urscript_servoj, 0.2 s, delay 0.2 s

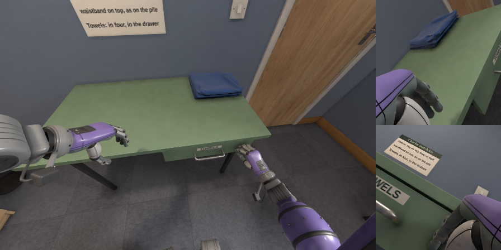R joints 8 23 8 85 -19 36 41, 448 -306 689, 79 21 -57, 55 15 82, 6, tips 15 36 124, 21 57 126, 4 57 125, -12 58 122. L joints 74 77 -49 142 61 -59 30, 405 176 903, 4 -3 -100, -82 57 -5, 51, tips 15 -14 124, 21 -80 125, 4 -79 125, -13 -80 122. Torso joints 368. Base. Head -9 49. Camera 181 -12 1244, 65 -10 -75, -15 -99 0
servoj([0.1440, 0.4047, 0.1349, 1.4793, -0.3344, 0.6222, 0.7165]) # right
rq_move(239) # right
set_thumb([0.015, 0.036, 0.124]) # right
set_index([0.021, 0.057, 0.126]) # right
set_middle([0.004, 0.057, 0.125]) # right
set_ring([-0.012, 0.058, 0.122]) # right
servoj([1.2902, 1.3411, -0.8571, 2.4703, 1.0651, -1.0215, 0.5283]) # left
rq_move(120) # left
set_thumb([0.015, -0.014, 0.124]) # left
set_index([0.021, -0.080, 0.125]) # left
set_middle([0.004, -0.079, 0.125]) # left
set_ring([-0.013, -0.080, 0.122]) # left
set_torso([0.368])
set_base([0.000, 0.000, 0.0000])
set_head([-0.1516, 0.8507])

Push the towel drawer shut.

servoj([0.1623, 0.4096, 0.1252, 1.4696, -0.3361, 0.6162, 0.7217]) # right
set_thumb([0.015, 0.036, 0.125]) # right
set_ring([-0.013, 0.063, 0.123]) # right
servoj([1.2905, 1.3396, -0.8573, 2.4686, 1.0654, -1.0221, 0.5274]) # left
rq_move(119) # left
set_index([0.020, -0.080, 0.125]) # left
set_middle([0.004, -0.080, 0.125]) # left
set_base([0.000, 0.000, 0.0001])
